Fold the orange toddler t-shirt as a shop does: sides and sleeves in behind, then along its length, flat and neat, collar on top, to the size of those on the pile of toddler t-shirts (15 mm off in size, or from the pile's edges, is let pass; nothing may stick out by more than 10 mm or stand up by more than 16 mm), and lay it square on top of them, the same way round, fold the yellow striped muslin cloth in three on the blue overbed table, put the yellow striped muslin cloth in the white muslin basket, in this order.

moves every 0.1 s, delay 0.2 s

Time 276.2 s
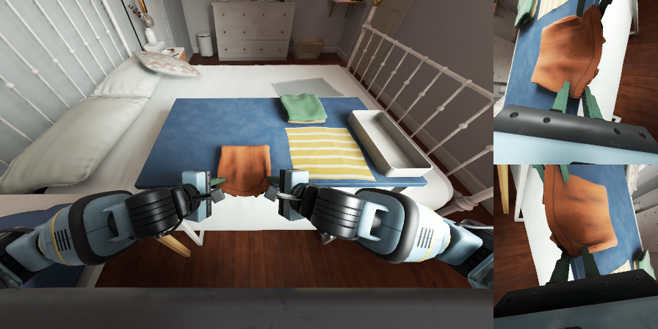C551 R516604314458564564500429571024e613587267 L484604313543564564500570429024e388589262 E500552

R500502499500500500497 L500502499500500500497
R499501498 L500501499
R499501499500500500497 L500501499500499500497
R500500500
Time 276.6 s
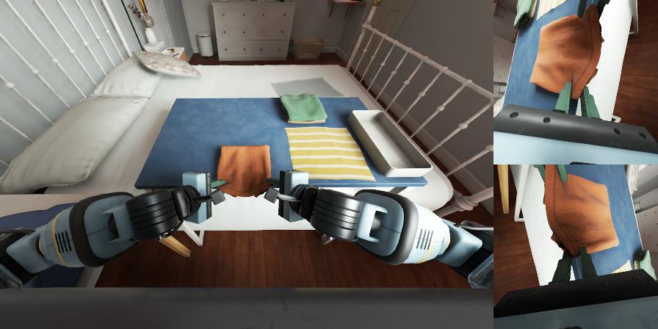C551 R516605314458564564500429571018e613588266 L484605313543564564500571429019e388589262 E500552

R501500500500500500497 L500500500500500500497
hold
R500500500500500500497 L500500501500500500497
hold
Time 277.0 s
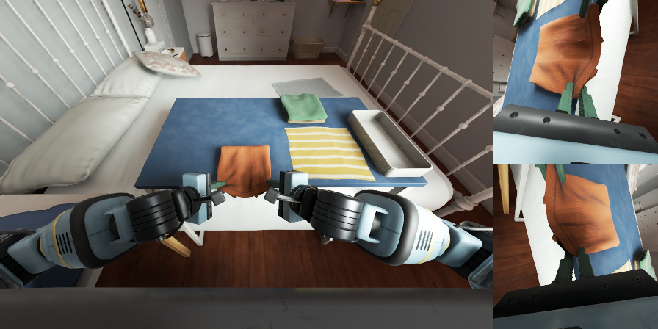C551 R516605314458564564500429571012e613588266 L484605313542564564500570429013e388590262 E500552

R500500500500500500497 L500500500500500500497
hold
hold
hold
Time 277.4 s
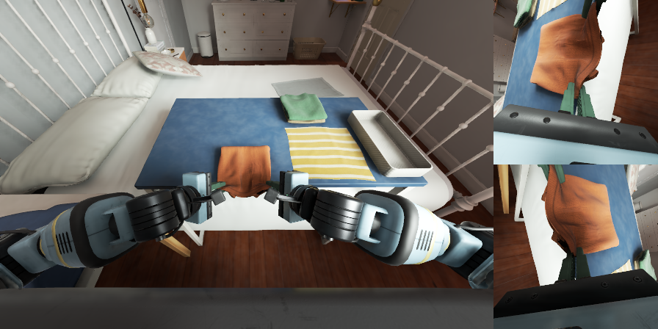C551 R516605314458564564500429571005e613588266 L484605313542564564500571429008e388590262 E500552

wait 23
R500495501499500500500 L500495501499500500497
R500490503498500500500 L500489503498500500500
R500486505497500500500 L500485505497500500500
R500483506496500500506 L499483506497500500500
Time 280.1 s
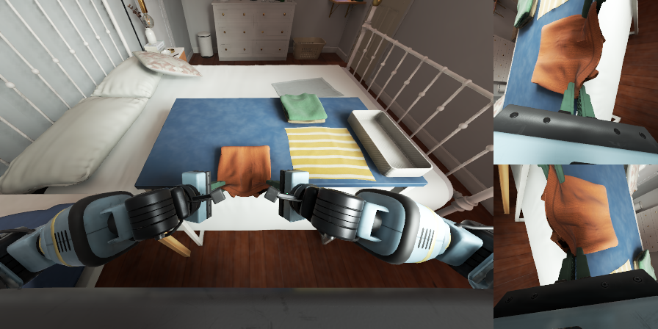C551 R516603314458565563500430572005e613587267 L484603313542565563500570428006e388589263 E500552

R501481507496500500500 L499481507496501500500
R500479508496500500500e498484514 L499480508496501500500
R500479510495500500500 L499479511495500500500
R501479512493500500500 L499479512493500500500
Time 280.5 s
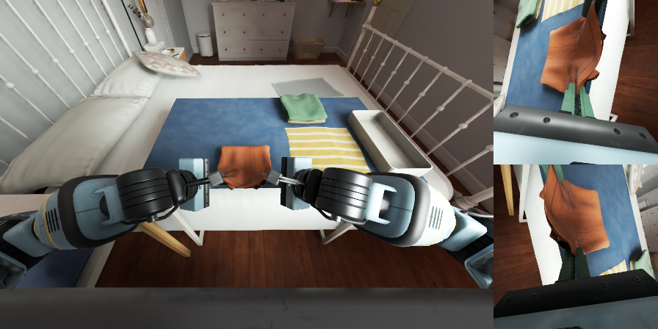C551 R516595317458569559500435576005e612582273 L484595316543568559500566425006e389584269 E500552

R501479513492500500500 L500478513492500500500
R501478514491500500500 L500478515491500500500e507480519
R500479516491500500500 L500479516491500500500
R500480517491500501500 L499479517491500500500
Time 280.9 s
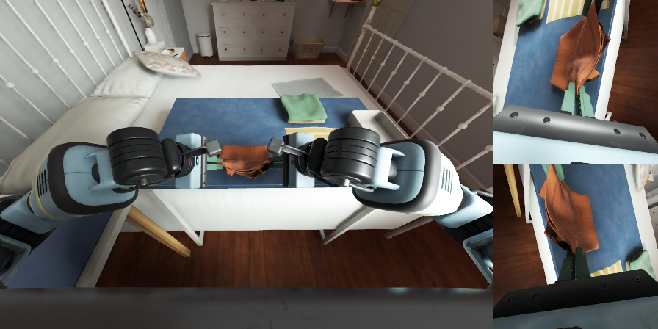C551 R517586323459575551500444583005e609574280 L484586322543575551499556417006e392576276 E500552

R500481517491500501500 L499481517491500500500
R500483518491500500500 L500483518491500500500
R500485518491500500500 L500485518491500500500
R500487518491500501500 L500486518491500500500
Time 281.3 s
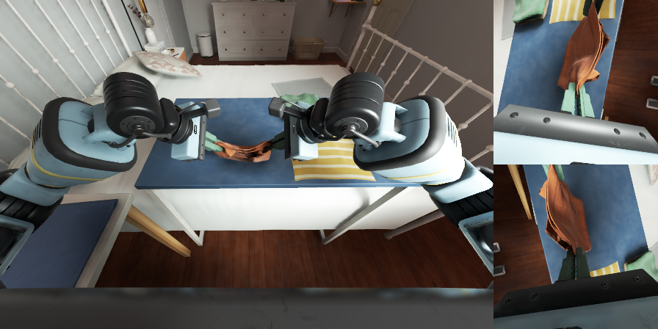C551 R517578331458582540500456590005e604568286 L483578330542581540499544410006e397569283 E500552

R501489517492500501500 L500488518491500500506
R501490516492500500500 L500490517492500500500
R500492515493500500500 L500492515494500500500
R500493515494500500500 L499493514495500500500
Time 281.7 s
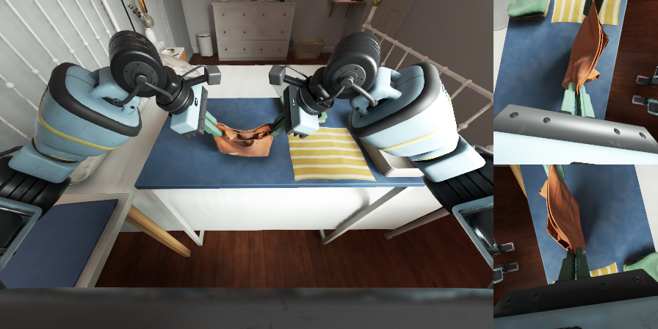C551 R517573338458586529501468595005e599563290 L483572338542586529499532405006e402564288 E500552

R500495512495500500500 L500494512495500499500
R500496510496500500500 L500495510496500500500
L500498505
R500499502 L500500502499500500500
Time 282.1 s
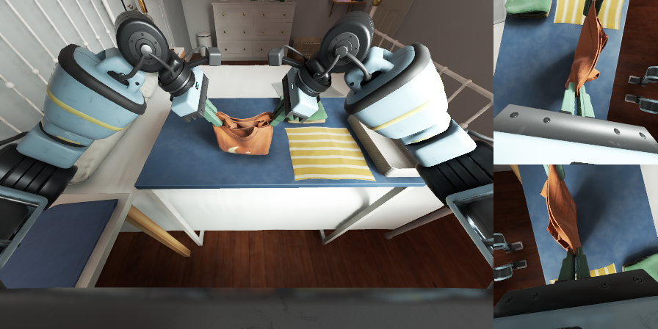C551 R517570344458588522500476597005e595559293 L483570343543588522499525403006e406560291 E500552

L500500500
hold
hold
hold
hold
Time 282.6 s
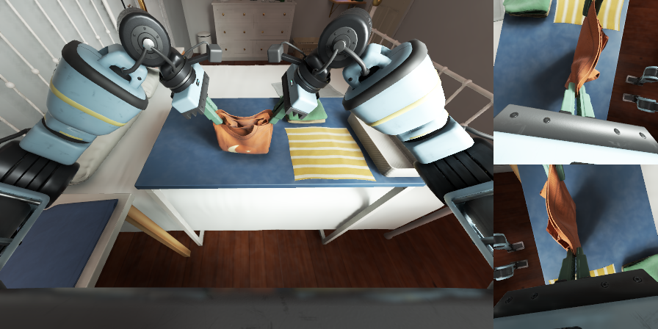C551 R517570344458588522501476597005e595559293 L483570344543588521499524403006e407560291 E500552

R500500501
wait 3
R500501495502500500500 L500502496502500500500
R501502491503500500500 L500503492504500500500
R501504488505500500500 L499504488505500500500
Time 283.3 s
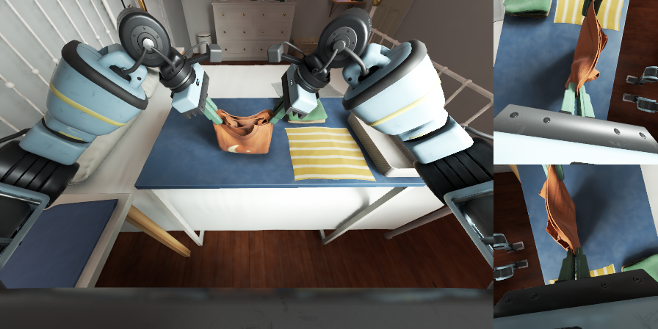C551 R517570344458588522501476597005e595559293 L483570344543588522499524403006e406560291 E500552

R500505486506500500500 L500505486505500500500
R500507484507500500500 L500508485507500500500
R500508483507500500500 L500509484508499500500
R501510482508500500500 L500511483508499501500
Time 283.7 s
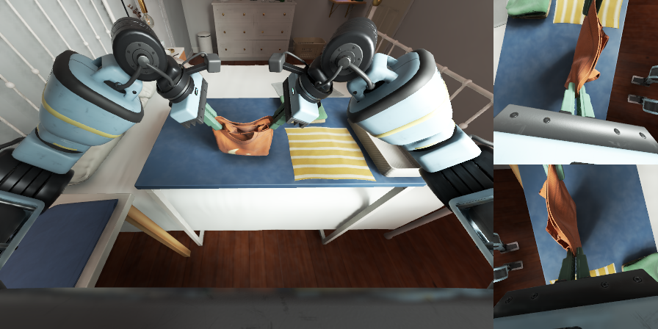C551 R517572339458586530501468595005e600563290 L483572338543586529499532405006e401564288 E500552

R500512482509500499500 L500512482509500501500
R500513482509500499500 L499513481509500500500
R500514481509500500500 L500515481509500500500
R500517481509500500500 L500517481509500500500
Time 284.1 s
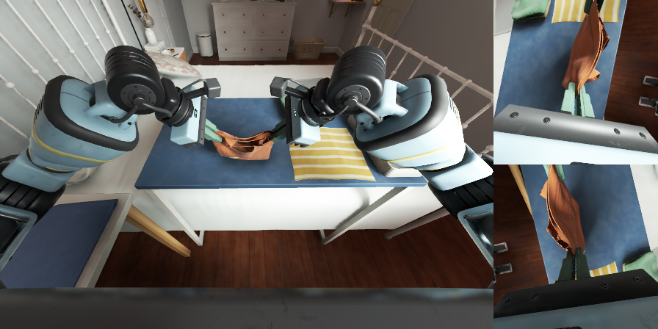C551 R517577331458581540500456590005e605567285 L483577330542581540500545410006e396569283 E500552

R500519481509500500500 L500519482509500500500
R500520483509500500500 L500520483509500500500
R500521484509500500500 L500521484509500500500
R500521486508500500500 L501521486508500500500
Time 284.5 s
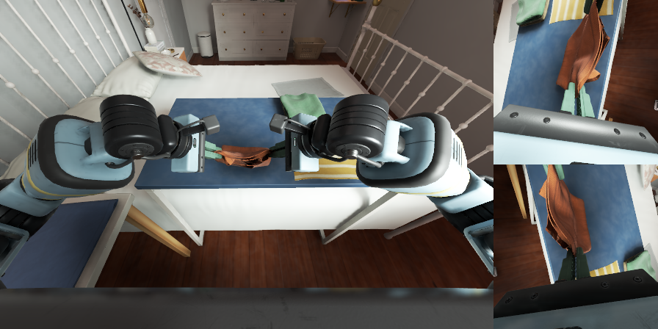C551 R517584322458575551500444583005e610574279 L483584322542575551500556417006e391575276 E500552

R500522488507500499500 L500522488507500500500
R500521489506500499500 L500521490506500500500
R500520491505500500500 L500521491505500500500
R500519492504500500500 L500520492504500500500
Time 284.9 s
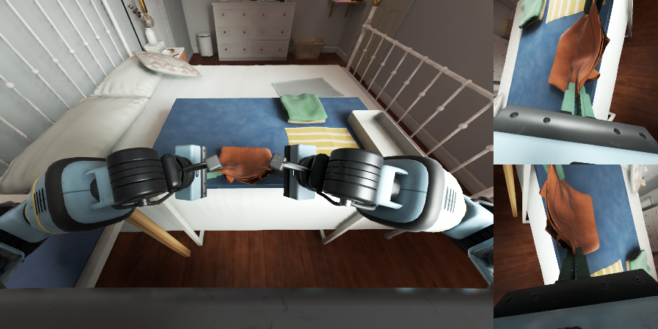C551 R517593316458569559500435576005e612581273 L483593316542568559500565424006e388582269 E500552

R500518494503500500500 L500518494503500500500
R500515495502500500500 L500515496503500501500
R500513496502500500500 L500513497
R500507498 L500507498501500500500
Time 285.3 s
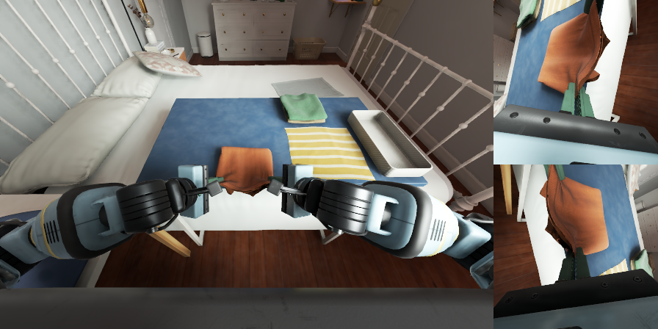C551 R517601313458565563500431572005e614586267 L483601313542565563500570428006e387587264 E500552

R500502499 L500502499
hold
hold
hold
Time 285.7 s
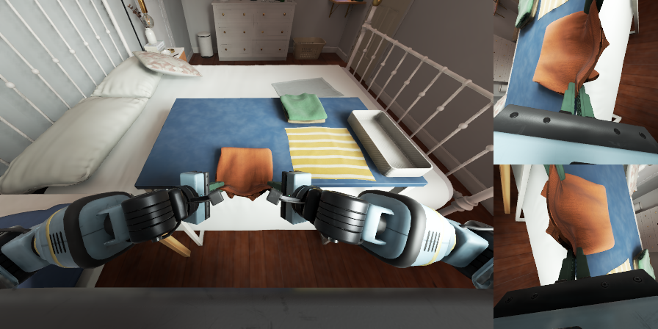C551 R517604312458564564500430571005e614587266 L484604312542564564500571429006e387588262 E500552

hold
R500497504500500500540 L500497504500500500540
R500493508500500500540 L500494508500500500540
R500492509500500500538 L500493509500500500540
R500495507 L500495507500500500527
R500500502 L500499502
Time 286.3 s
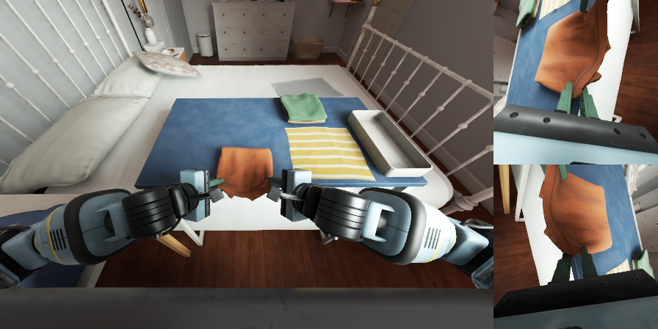C551 R517602314458564564500430571034e614586268 L484602314542564564500571429030e387587264 E500552

R500503497 L500503497
R500506494 L500506493
R500506493 L500506492
R500505492 L500505492
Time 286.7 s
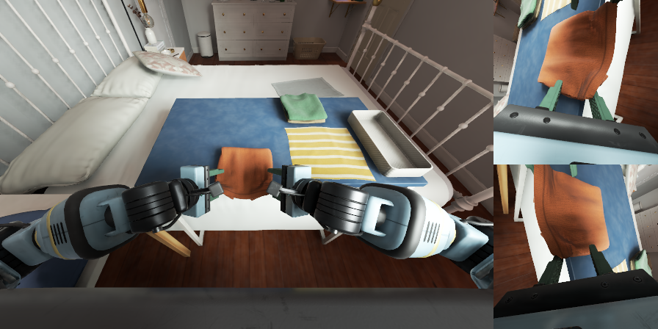C551 R517602315458564564500430571050e614586267 L483602314542564564500571429049e387587263 E500552

R500505491 L500505492
R500505490e502501497 L500504491
R500504490 L500503491
R500502491 L500503491
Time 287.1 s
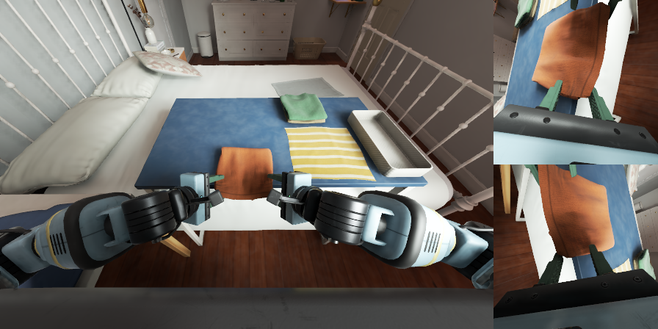C551 R517604311458564564500430571050e614587265 L484605311542564564500571429049e387589261 E500552

R500502490 L500502491
R501501491e502497500 L500501491
R502501493e503490504 L500501492
R501500497500500499500e502492505
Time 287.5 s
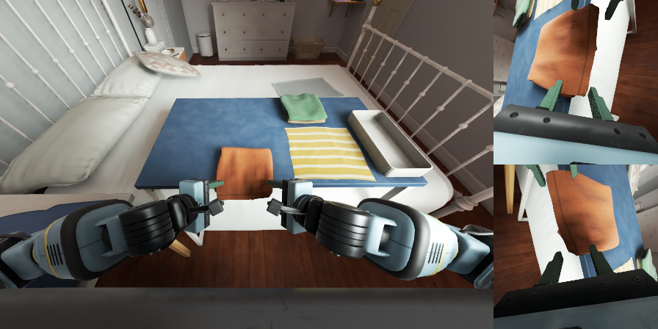C551 R517605307458564564500430571050e615588264 L484605307542564564500571429049e387590260 E500552

R500500499 L500500499
hold
hold
hold
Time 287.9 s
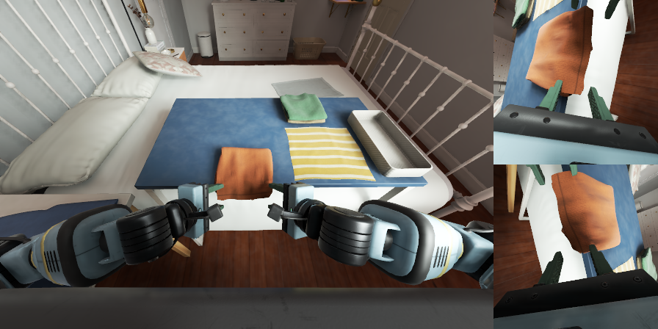C551 R517606305458565564500430571050e616586266 L484606305542564564500571429049e387591259 E500552

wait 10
R500501503500500501536 L499501502500500500526
R500502506e500504496 L497502504
R502503507 L497502505
R502503508501500500500 L498501506
R502502510 L498502507
R502502510 L499502507
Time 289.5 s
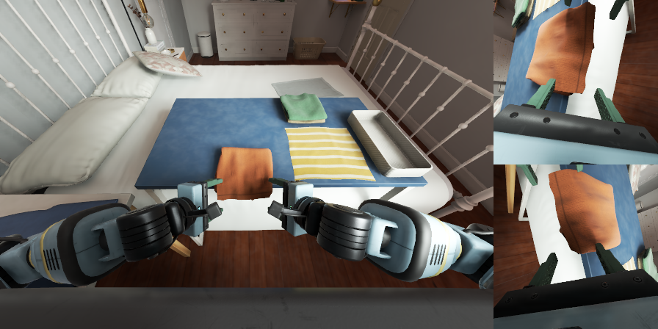C551 R518606308458564564500430571086e616587264 L483606307542564564500571429075e386590259 E500552

R501502511 L499503508
R501503512 L500503509
R500503513500500501500 L500503509
R500503513 L500501507
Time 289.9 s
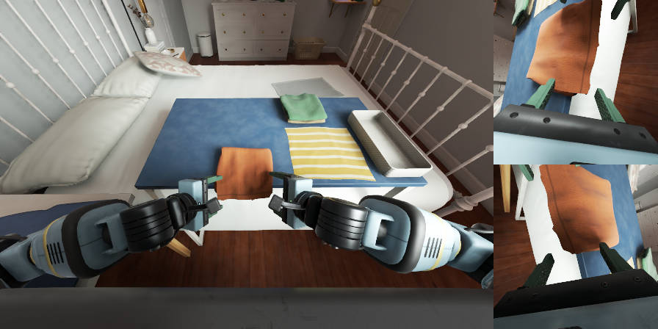C551 R518607313458564564500429570086e616586265 L482608310542564564500571429075e385589259 E500552

R500501510 L500499505
R500498507 L500496503
R500493505 L500493502
R500488503 L500491501
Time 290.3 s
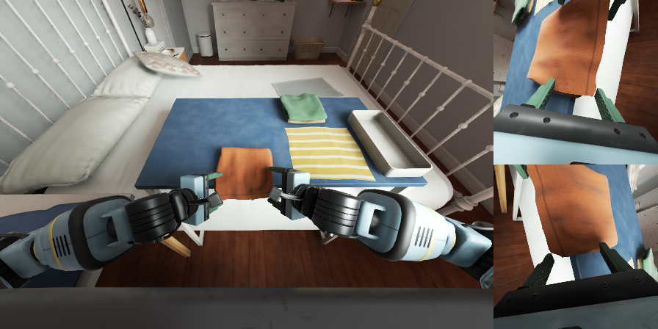C551 R518608317457564564501429571086e616585266 L482608313542564564500571429075e386589260 E500552

R500487501 L500491501e499494506
R500488500 L501491500
R500489501 L500492500
R500490501 L500493500
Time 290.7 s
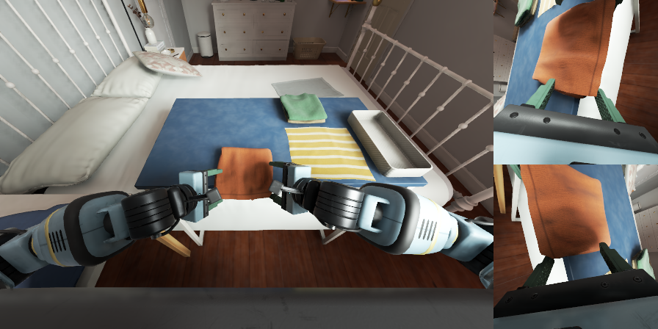C551 R518604318458564564501429571086e616583268 L482604314542564564500571429075e386587263 E500552

R500491500 L500494500
R500492500 L500494500
hold
R500499500
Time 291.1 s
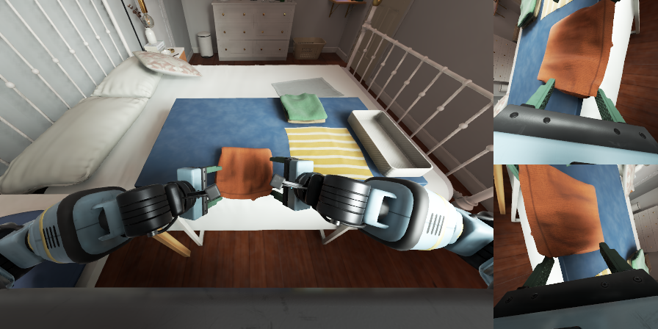C551 R518599319457563565501429570086e616582269 L482601314542564564500571429075e386586264 E500552

R500500500
hold
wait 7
R499505496500500499494e501499500 L501504497500500499494
R499508492 L501507494
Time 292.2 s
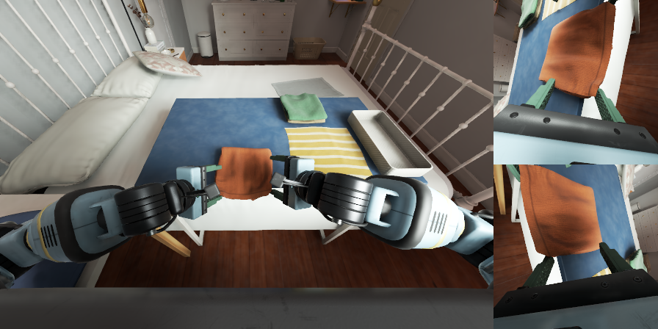C551 R518599319458564564501429570086e615581269 L482600314542564564500571429075e386586264 E500552

R498507492500500499494
R497504495500500500494 L500500499500500500494
R496501498500500500494 L500499502
R496499500500500500494 L500498504500500500494
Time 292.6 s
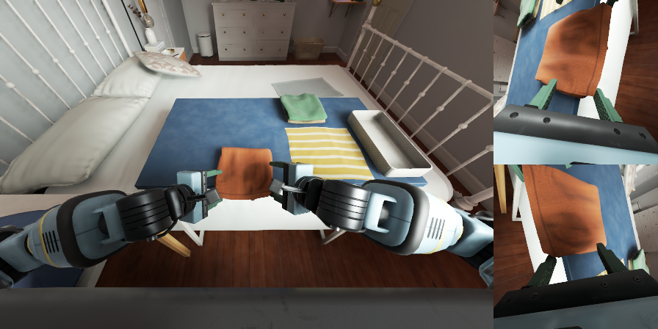C551 R518601316458564565500429570074e615583269 L482602312543564564500571429064e386587262 E500552

R496498501500500500494 L501498504
R497499500500500500494 L501498503500500500494
R497499500500500500494 L501499503
R498500501500500500494 L500500503500500500494
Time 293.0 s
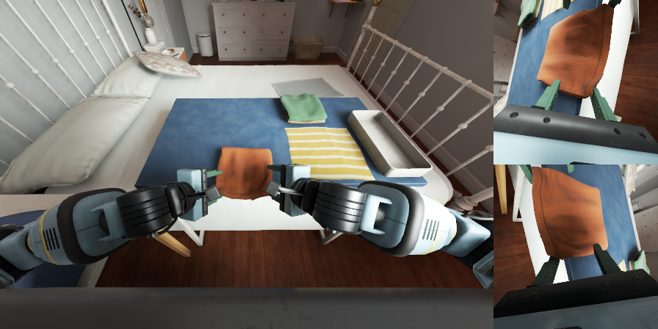C551 R516601316458564565500429570062e613583270 L483602313543564564500571429052e386586263 E500552

R499500501500500500494
R500500500500500500494
R500500500500500500494
R500500500500500500496
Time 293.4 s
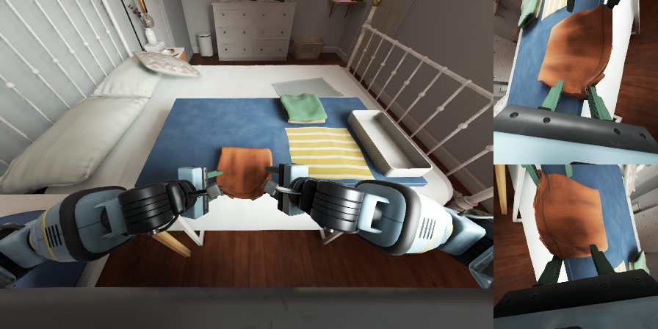C551 R515601316458564565500429570050e613583271 L483602314543564564500571429046e386586263 E500552

hold
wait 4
R499501500500500500497 L500500499500500500497
R499501499499500501500
R499501499499500501497 L500501499500501501497
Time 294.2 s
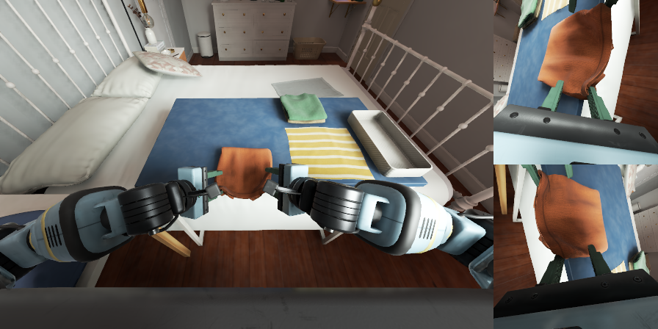C551 R515601316458564565500429570046e613583271 L483602314543564564500571429045e386586263 E500552

R500501499500500500497 L500501498
R499502498500500500497 L500501499500500500497
R499501498500500500497 L500501499
R499501499500500500497 L500501499500500500497
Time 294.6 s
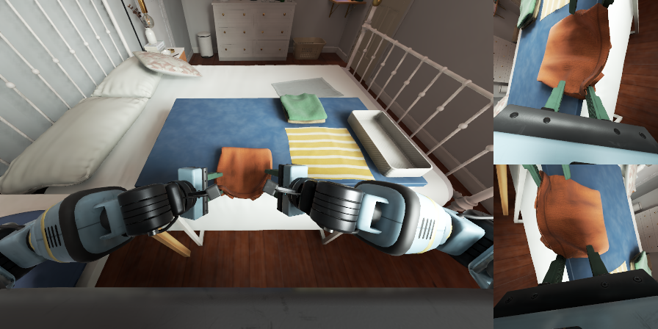C551 R515602316458564564500429571039e613584270 L483602314543564564499571429036e386586263 E500552

R500501499500500500497 L500501498
R500501499500500500497 L500502499500500500497
R500501499500500500497 L500502499
R500501498500500500497 L500501499500500500497
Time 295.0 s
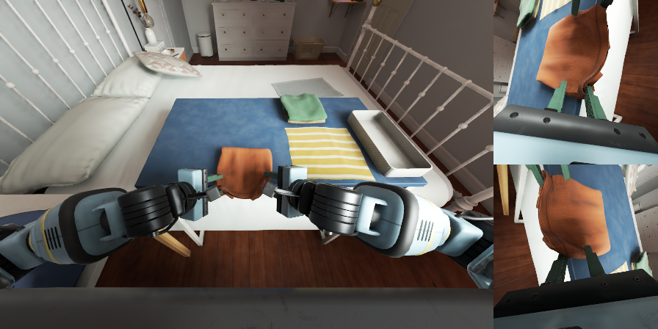C551 R515602315458564564501430571033e612584270 L483602313543564564499571429030e386587263 E500552

R500501498500499500497 L500501498
R500502499500500500497 L500501498500500500497
R500502499500500500497 L500501499
R500501499500500500497 L500501499500500500497
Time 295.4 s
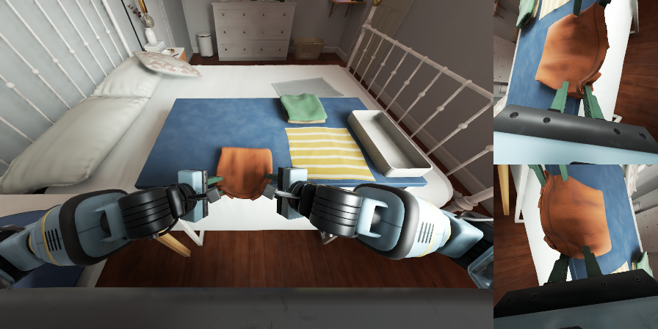C551 R515602314457564564500429571027e613585270 L483603312543564564499571429025e386587262 E500552

R500501499500500500497 L500502499
R500501498500500500497 L500502499500500500497
R499501498500500500497 L500501499
R500502499500500500497 L500501499500500500497
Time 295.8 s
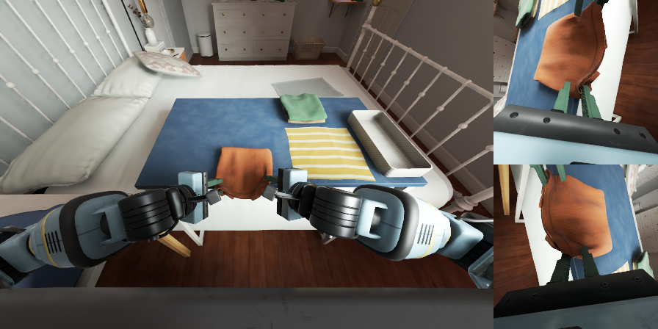C551 R515603314457564564500430571021e613585269 L483604312543564564499571429019e386587262 E500552

R500502499500500500497 L500501499
R500501499500500500497 L500501499500500500497
R500501499500500500497 L500501498
R500501499500500500497 L500501499500500500497
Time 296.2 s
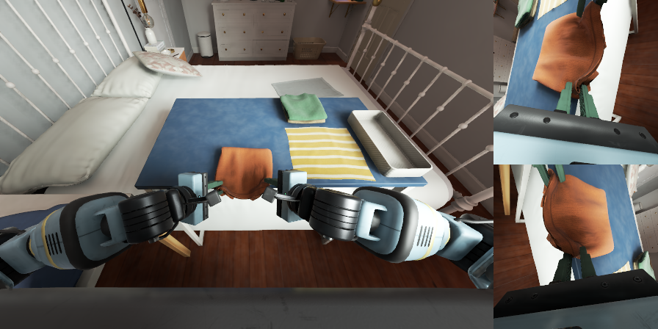C551 R515604313457564564500430571015e613585269 L483604312543564564499571429013e386588261 E500552

R500500499500500500497
R500500500500500500497 L500500500500500500497
L500500500
R500500500500500500497 L500500500500500500497
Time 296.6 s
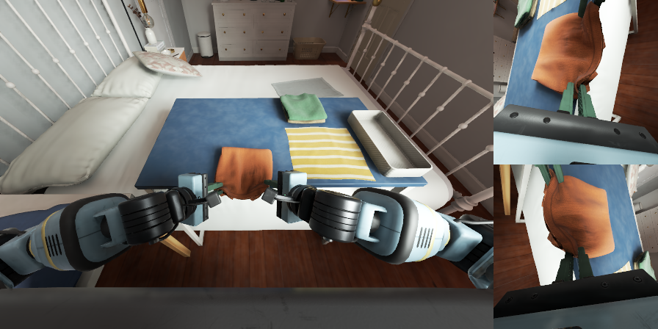C551 R515604313457564564500429571008e613586269 L483604311543564564499571429005e386588261 E500552

hold
hold
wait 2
L500500500500500500507
R500498501 L500497501499500500505
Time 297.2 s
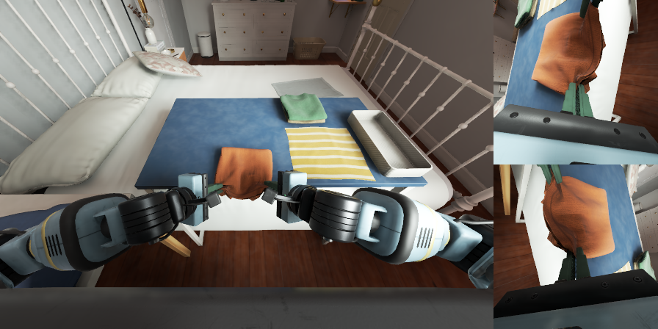C551 R515604313457564564500429571005e613586269 L483604311543564564499571429004e386588261 E500552

R501493501499500500500 L500493502499500500505
R502488502498500499500 L500488503498500500500
R502486504497500499500 L500486503498500500500
R502486505497500500500 L499485505497500500500
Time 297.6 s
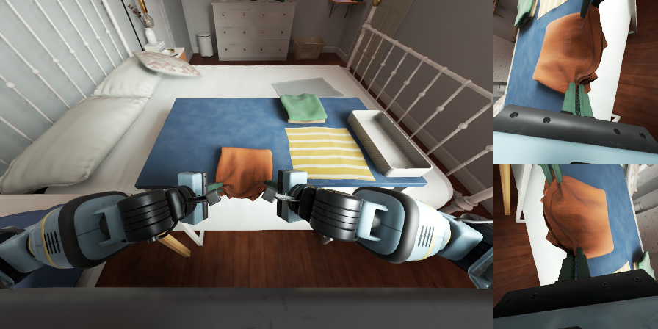C551 R515602313458565563500430572005e613584270 L483602312543565563499570428004e386586263 E500552

R502486505497500500500 L499484506496499500500
R502485505496500500500 L500484507496499500500
R502484506495500500500 L500485507495500500500
R501485507494500500500 L500485508494500500500
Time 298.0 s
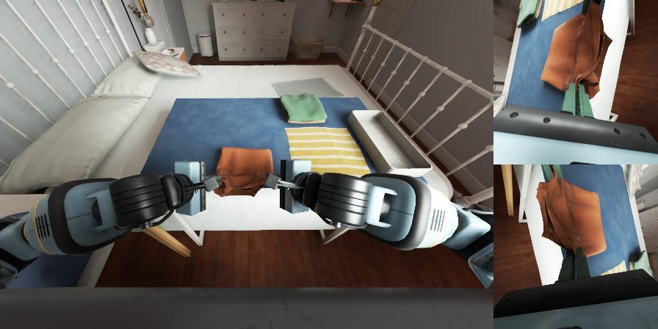C551 R516596315458568560500434575005e612580274 L482596314542568560500566425004e387583268 E500552

R501486508494500500500 L500485508495500500500
R501487508495500500500 L500487508495500500500
R501488508495500501500 L500488509495500500500
R501490508496500501500 L500490508495500500500e502489509
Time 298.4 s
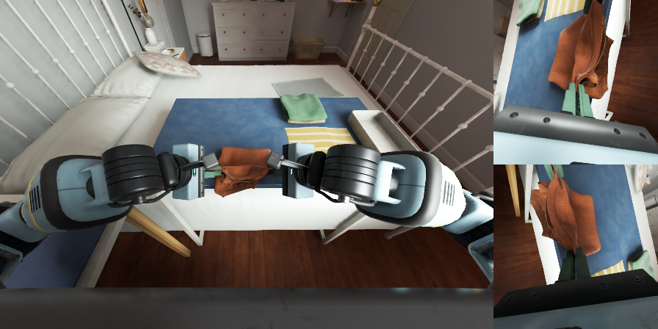C551 R516589319458573554500440580005e611575278 L482589317542572555500560420004e389578273 E500552

R501492507496500500500 L500492508496500500500
R500494504 L500494506
R500497502499500500500 L500497502499500500500
hold
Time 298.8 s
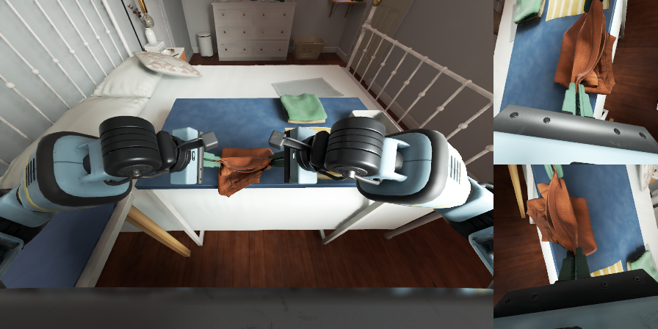C551 R517585322458576550500445584005e610572280 L482585321542576550500555416004e391574276 E500552

hold
hold
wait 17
R500503497501500500500 L500503498501500500500
R500506494503500500500 L500506495503500500500
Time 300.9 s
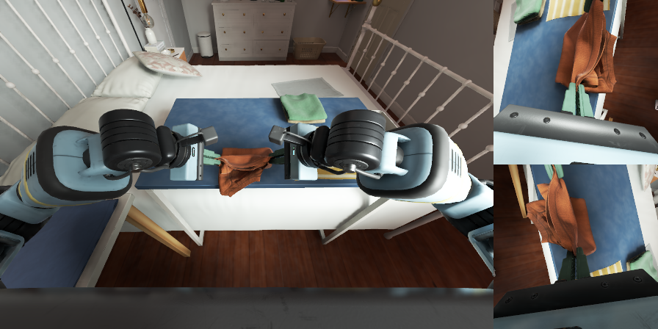C551 R517585322458576550500445584005e610572280 L482585321542576549500554416004e391574276 E500552

R500509493504500500500 L499508492504500500500
R500510492504501500500e505505494 L499510492504500500500
R500511492505501500500 L500511492505501500500
R500512492505500500500 L500512491505501500500
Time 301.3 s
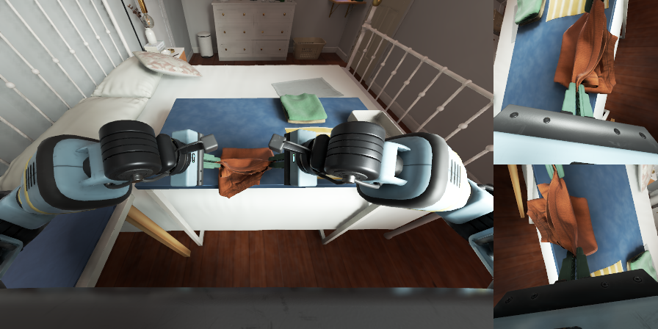C551 R517588320458574553500442581005e611574278 L482588319542574553500558419004e389577274 E500552

R500513492505500500500 L500513491505500500500
R500514492505500500500 L500514492505500500500
R500515493505500500500 L500514493505500500500
R500515493504500500500 L500515493505500500500
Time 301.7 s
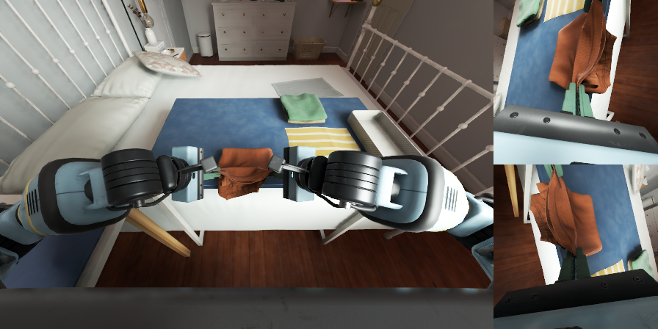C551 R517593316458569558500436577005e613578274 L482593315542570558499564423004e387581269 E500552

R500515494504500500500 L500514494504500500500
R499514495503500500500 L500513495503500500500
R499512496502500500500 L499512496502500500500
R500511497502500499500 L500511496502500500500
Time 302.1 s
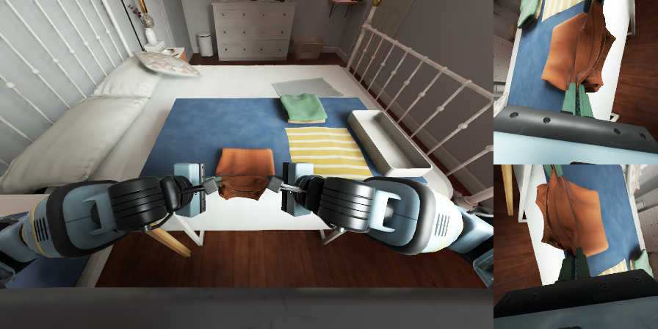C551 R517600313458565563500431572005e614583270 L482599312543566562499569428004e386585264 E500552

L500507497
hold
R500500500
hold
